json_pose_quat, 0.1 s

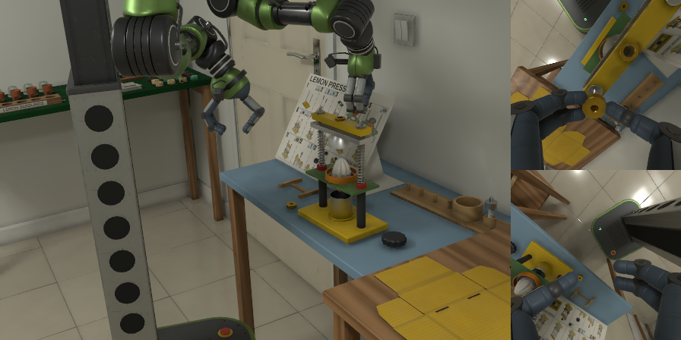R 181 -161 280, 0 0 -100, -91 43 0, 42, tips 0 -30 130, 12 29 131, -12 29 131. L 468 -235 316, -2 -1 -100, 65 76 -2, 21, tips 0 19 129, 12 -19 130, -12 -19 130. Base. Camera -57 -1525 732, 19 91 -37, 97 -23 -7
{"right": {"position": [0.181, -0.161, 0.280], "rotation": [0.000, 0.536, -0.844, 0.000], "gripper": 0.042, "thumb": [0.000, -0.030, 0.130], "index": [0.012, 0.029, 0.131], "middle": [-0.012, 0.029, 0.131]}, "left": {"position": [0.468, -0.235, 0.316], "rotation": [0.007, -0.344, -0.939, 0.005], "gripper": 0.021, "thumb": [0.000, 0.019, 0.129], "index": [0.012, -0.019, 0.130], "middle": [-0.012, -0.019, 0.130]}, "base": [0.000, 0.000, 0.000]}

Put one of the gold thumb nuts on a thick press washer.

{"right": {"rotation": [0.000, 0.536, -0.844, 0.001]}, "left": {"position": [0.468, -0.236, 0.300], "rotation": [0.007, -0.345, -0.939, 0.006], "gripper": 0.006, "thumb": [0.000, 0.015, 0.127], "index": [0.012, -0.014, 0.129], "middle": [-0.012, -0.015, 0.129]}}
